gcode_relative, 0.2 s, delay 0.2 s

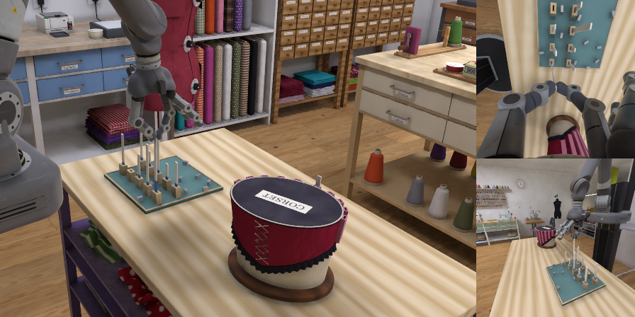R 523 167 993, 8 0 -100, 99 -10 8, 0, tips 0 -11 175, 30 115 165, 0 8 178, -30 115 165. Base. Camera -201 -898 1520, 63 65 -42, 73 -68 4

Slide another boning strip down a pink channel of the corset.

M100 (index) 0.0 -4.9 3.6
M100 (ring) 0.0 -4.9 3.6
